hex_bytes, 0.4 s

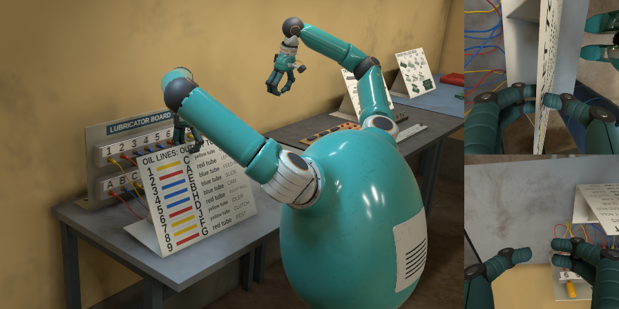R 188 478 1843, -11 99 10, -66 0 -75, 24, tips 0 -21 130, 12 20 131, -12 20 131. L -102 614 1576, 14 98 -14, 72 -20 -66, 0, tips 0 9 129, 12 -6 131, -12 -6 130. Base. Camera 861, 2 36 93, 100 -5 0

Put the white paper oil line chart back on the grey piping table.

800800800800800800D0980080080080080080080080080080761B7C6800800800FEF800800800800800800800800800800800800
